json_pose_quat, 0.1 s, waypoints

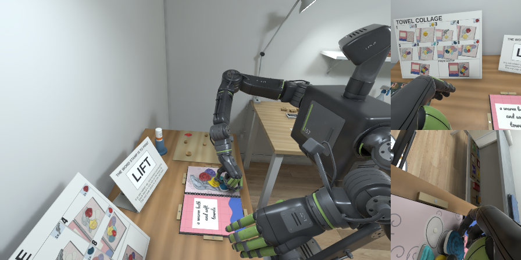R 425 26 863, 37 24 -90, -72 69 -11, 19, tips 18 23 107, 17 69 108, 7 45 64, -10 42 57, -21 41 52. L 449 298 1059, 11 -46 -88, -97 -25 1, 96, tips 15 12 123, 21 -106 124, 4 -106 125, -13 -107 122, -28 -104 102. Base. Camera 623 543 1454, -12 -85 -52, -99 12 3
{"right": {"position": [0.425, 0.026, 0.863], "rotation": [0.221, -0.392, 0.892, 0.035], "gripper": 0.019, "thumb": [0.018, 0.023, 0.107], "index": [0.017, 0.069, 0.108], "middle": [0.007, 0.045, 0.064], "ring": [-0.010, 0.042, 0.057], "little": [-0.021, 0.041, 0.052]}, "left": {"position": [0.449, 0.298, 1.059], "rotation": [0.151, 0.768, -0.593, 0.191], "gripper": 0.096, "thumb": [0.015, 0.012, 0.123], "index": [0.021, -0.106, 0.124], "middle": [0.004, -0.106, 0.125], "ring": [-0.013, -0.107, 0.122], "little": [-0.028, -0.104, 0.102]}, "base": [0.000, 0.000, 0.000]}

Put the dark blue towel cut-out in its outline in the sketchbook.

{"right": {"position": [0.425, 0.024, 0.860], "rotation": [0.219, -0.395, 0.891, 0.036], "gripper": 0.004, "thumb": [0.018, 0.025, 0.106], "index": [0.018, 0.064, 0.107], "middle": [0.007, 0.044, 0.064], "ring": [-0.010, 0.042, 0.058], "little": [-0.021, 0.040, 0.053]}, "left": {"rotation": [0.154, 0.767, -0.592, 0.193]}}
